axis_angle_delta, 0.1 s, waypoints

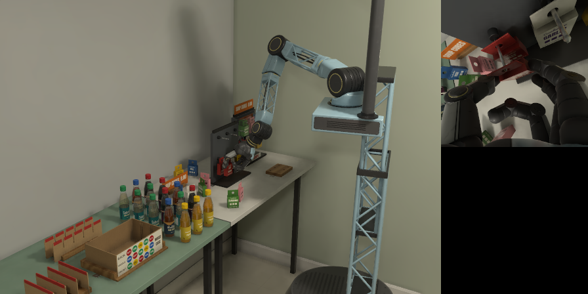R 641 -48 909, 60 3 -80, -55 -71 -44, 58, tips 0 -37 175, 30 32 179, 0 44 178, -30 -25 119. Base. Camera -190 2467 1901, 32 -90 -31, -94 -33 0

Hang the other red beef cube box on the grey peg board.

position: 1.4 -0.4 -0.2; gripper: 4.4; thumb: 0.0 0.7 -0.2; index: 0.0 -1.2 -0.3; middle: 0.0 0.0 0.0; ring: 0.0 0.0 0.0
base: 0.1 0.0 0.0
